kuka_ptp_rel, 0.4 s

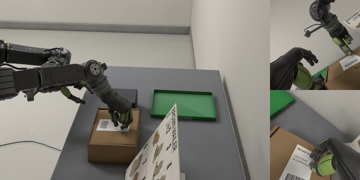R joints 114 18 -118 70 -92 61 -119, 645 -114 947, -4 0 -100, 99 -13 -4, 9, tips 15 35 124, 24 60 125, 6 59 126, -10 40 66, -22 39 60. L joints 76 22 -88 125 -13 -102 85, 509 12 984, 80 0 -59, -59 1 -80, 45, tips 15 -17 124, 24 -77 125, 6 -77 125, -10 -40 66, -21 -39 60. Torso joints 307. Base. Camera 785 -1347 1723, -6 89 -46, 100 7 1

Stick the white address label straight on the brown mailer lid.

R: PTP_REL {A1 1.39, A2 1.64, A3 -2.94, A4 7.23, A5 -8.23, A6 -4.15, A7 9.43}
R: GRIP(8.3)
R: SET_index({index_x -0.8, index_y -1.0, index_z 0.3})
L: PTP_REL {A1 0.38, A2 7.22, A3 1.14, A4 6.48, A5 1.27, A6 0.33, A7 -0.44}
L: GRIP(45.1)
